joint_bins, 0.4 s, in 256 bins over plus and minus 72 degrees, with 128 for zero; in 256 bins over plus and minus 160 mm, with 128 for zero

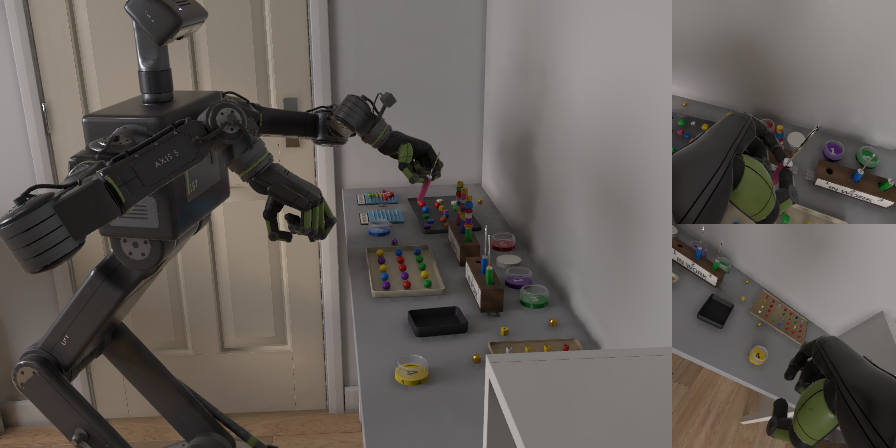R joints 82 80 -58 132 81 -81 43, 390 -286 238, 0 1 -100, 99 16 0, 13, tips 17 27 106, 18 67 107, 7 44 74, -10 40 66, -21 39 60. L joints 68 50 -60 123 36 -94 122, 530 194 200, 45 -39 -80, -64 -77 1, 2, tips 18 -34 106, 18 -57 108, 7 -44 66, -10 -42 59, -22 -41 53. Torso joints 374. Base. Camera 729 -1329 660, -24 91 -34, 97 25 -4

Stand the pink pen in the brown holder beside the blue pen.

128 128 128 128 128 128 128 35 128 128 128 128 128 128 128 128 128 128 128 128 128 128 128 121 116 122 123 104 121 150 0 128 128 128 128 128 128 128 128 128 128 128 128 128 128 128 128 128 128 128
